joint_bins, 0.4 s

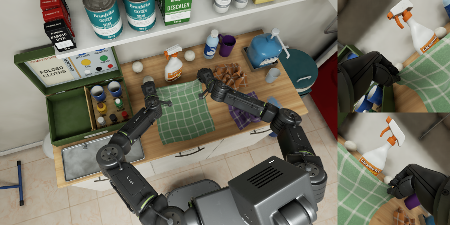R joints 49 31 -65 84 3 -47 65, 672 -129 1038, 42 3 -91, 91 7 42, 0, tips 13 28 104, 19 40 105, 2 38 105, -11 39 102, -23 40 92. L joints 69 32 -95 81 6 -45 88, 679 124 1038, 41 -3 -91, -91 7 -41, 0, tips 13 -28 104, 18 -39 105, 5 -39 106, -11 -38 102, -23 -40 91. Torso joints 901. Base. Camera 141 207 2077, 35 -12 -93, -29 -96 1

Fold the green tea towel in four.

104 141 129 158 92 121 153 0 128 128 128 128 128 128 128 128 128 128 128 128 128 128 128 109 142 129 161 90 107 149 0 128 128 128 128 128 128 128 128 128 128 128 128 128 128 128 128 128 128 128
